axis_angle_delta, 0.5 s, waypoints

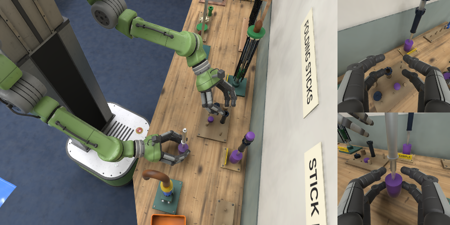R 519 -37 48, 76 57 -31, 61 -80 0, 29, tips 18 -23 147, 18 22 147, -18 23 147, -18 -23 146. L 590 136 129, 74 -29 -61, -36 -93 1, 37, tips 18 26 147, 18 -26 147, -18 -26 146, -18 27 147. Base. Camera 633 -322 832, -26 43 -87, 88 48 -2

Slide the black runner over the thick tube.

right position: -0.1 0.0 -0.2; rotation: 0.14 -0.22 -0.96 0.3; gripper: 2.9; thumb: 0.0 0.0 0.0; index: 0.0 0.0 0.0; middle: 0.0 -0.9 -0.4; ring: 0.0 1.0 -0.2
left position: 0.5 1.6 -1.2; rotation: 0.15 0.19 0.97 3.1; gripper: 3.7; thumb: 0.0 0.0 0.0; index: 0.0 0.0 0.0; middle: 0.0 0.0 0.0; ring: 0.0 0.0 0.0
base: 0.0 0.0 0.0
